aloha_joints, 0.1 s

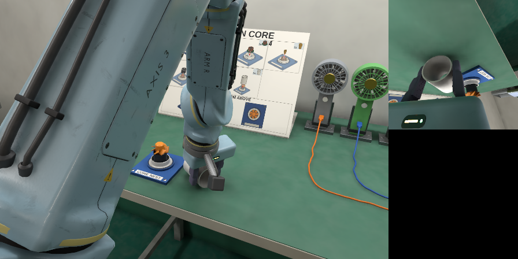R joints 17 34 23 122 -14 23 -53, 508 42 25, 12 17 -98, -83 55 0, 49. Torso joints 429. Camera 23 -191 421, 80 39 -46, 44 -90 0
[0.291, 0.590, 0.400, 2.124, -0.239, 0.396, -0.925, 0.68, 0.429]

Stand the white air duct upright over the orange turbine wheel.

[0.277, 0.561, 0.396, 2.110, -0.251, 0.453, -0.927, 0.63, 0.429]
